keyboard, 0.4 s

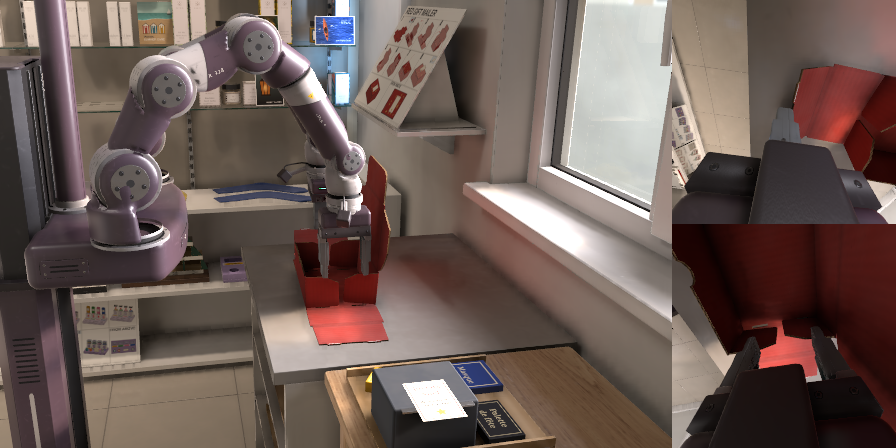R 21 516 1289, 2 100 0, 99 -2 16, 69. L -34 530 1609, 0 100 6, 15 6 -99, 0. Base. Camera 598, 0 31 95, 100 -1 0

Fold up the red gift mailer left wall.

L> a6 f14 w37 k4 l1
